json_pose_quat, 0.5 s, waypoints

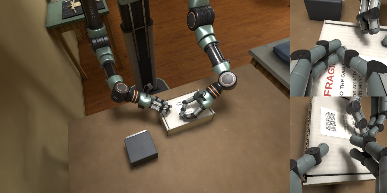R 491 -89 96, 39 79 -48, 87 -14 47, 31, tips 0 -24 145, 12 25 147, -12 25 146. L 566 -42 97, 0 -85 -53, -100 0 -1, 0, tips 0 5 145, 12 -4 146, -12 -4 145. Base. Camera 856 -278 763, -56 14 -81, 38 92 -10
{"right": {"position": [0.491, -0.089, 0.096], "rotation": [0.138, -0.573, -0.642, -0.490], "gripper": 0.031, "thumb": [0.000, -0.024, 0.145], "index": [0.012, 0.025, 0.147], "middle": [-0.012, 0.025, 0.146]}, "left": {"position": [0.566, -0.042, 0.097], "rotation": [0.343, 0.617, -0.618, 0.346], "gripper": 0.000, "thumb": [0.000, 0.005, 0.145], "index": [0.012, -0.004, 0.146], "middle": [-0.012, -0.004, 0.145]}, "base": [0.000, 0.000, 0.000]}

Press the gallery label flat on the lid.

{"right": {"position": [0.492, -0.090, 0.091], "rotation": [0.132, -0.573, -0.645, -0.487], "gripper": 0.036, "thumb": [0.000, -0.029, 0.147]}, "left": {"position": [0.565, 0.007, 0.093], "rotation": [0.348, 0.619, -0.612, 0.349], "thumb": [0.000, 0.003, 0.144], "index": [0.012, -0.003, 0.146], "middle": [-0.012, -0.005, 0.146]}}
